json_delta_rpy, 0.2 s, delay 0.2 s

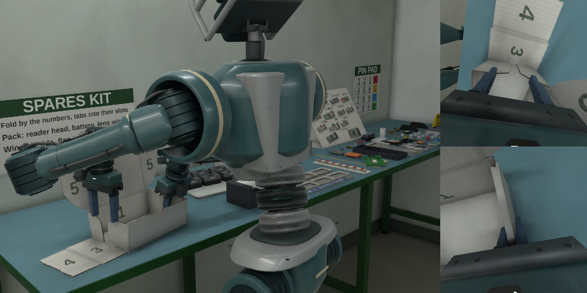R 419 -103 832, 35 -3 -94, 0 -100 3, 9. L 418 137 894, 0 0 -100, 100 2 0, 69. Base. Camera -562 891 1346, 60 -77 -22, -79 -61 -2

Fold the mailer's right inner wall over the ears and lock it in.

{"right": {"position": {"x": 0.0, "y": 1.2, "z": -5.8}, "grip": 0.06}}
